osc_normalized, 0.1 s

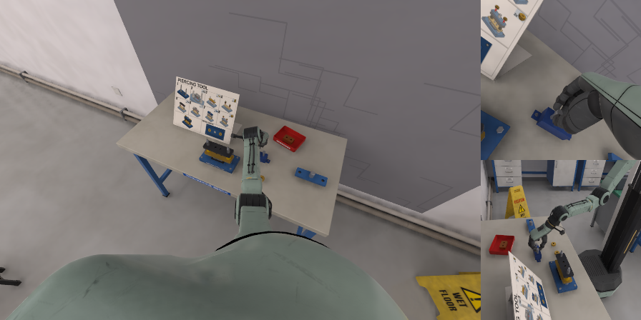R 734 295 880, 0 0 -100, 100 6 0, 7, tips 20 43 148, 31 70 149, 8 70 149, -13 49 74. Base. Camera 94 36 1713, 51 29 -81, 49 -87 0

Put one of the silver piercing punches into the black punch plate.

[0.000, 0.000, 0.052, 0.000, 0.000, 0.000, 1.00, 0.000, 0.000, 0.000, 0.000, 0.000, 0.000, 0.000, 0.000, 0.000, 0.000, 0.000, -0.010, 0.000, 0.000, 0.000]
